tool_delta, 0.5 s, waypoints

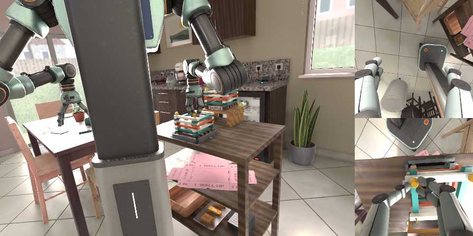R 71 237 952, 0 100 0, -71 0 71, 10, tips 0 -14 146, 12 15 147, -12 11 146. L -506 204 887, 0 100 0, 99 0 10, 126, tips 0 75 145, 12 -74 147, -12 -74 147. Base. Camera 385, -2 26 97, 100 9 0

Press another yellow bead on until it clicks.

R501501500500500499512t500494500i500505500m500508501 L500500500 B500500500
